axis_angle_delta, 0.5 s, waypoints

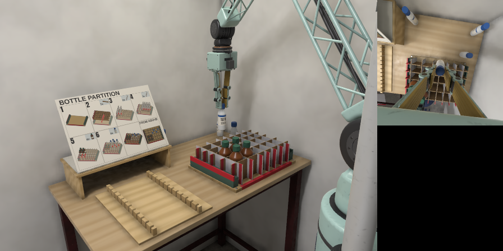R 790 -214 276, 1 0 -100, 0 -100 0, 28. Camera -198 757 620, 75 -58 -31, -62 -78 -4

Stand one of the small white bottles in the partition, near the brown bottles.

position: -10.0 1.7 0.6; rotation: 0.27 0.96 0.00 0.9; gripper: 2.0
